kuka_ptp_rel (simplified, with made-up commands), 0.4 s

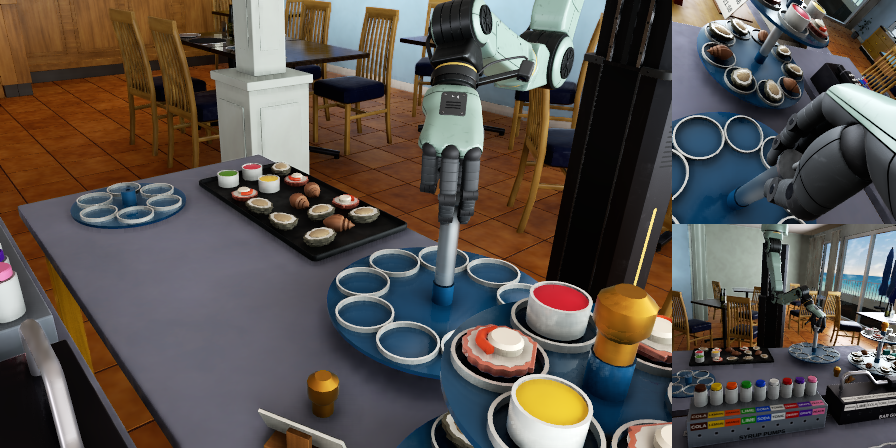R joints -33 17 95 16 -77 -25, 529 385 201, 0 1 -100, 50 87 1, 16, tips 20 36 148, 32 67 149, 8 75 151, -14 48 73. Torso joints 826. Base. Camera 903 1034 517, -27 -86 -43, -96 29 1

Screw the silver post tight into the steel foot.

PTP_REL {A1 -7.11, A2 -2.46, A3 3.50, A4 -21.60, A5 1.48, A6 33.89}
GRIP(1.1)
SET_ring({ring_x 0.0, ring_y 1.3, ring_z -3.0})
